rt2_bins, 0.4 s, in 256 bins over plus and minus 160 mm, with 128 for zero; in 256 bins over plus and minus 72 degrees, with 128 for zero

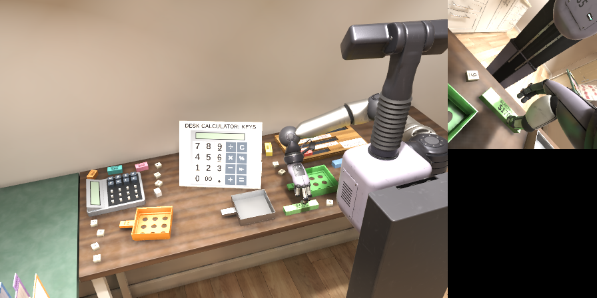R 312 58 65, 0 0 -100, -100 5 0, 37, tips 12 15 104, 20 64 105, 5 64 105, -8 34 56. Base. Camera -584 558 995, 78 -21 -59, -29 -95 -5

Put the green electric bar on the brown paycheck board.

0 128 128 123 128 128 128 139 128 128 128 128 128 128 128 128 128 128 128 128 128 128 128
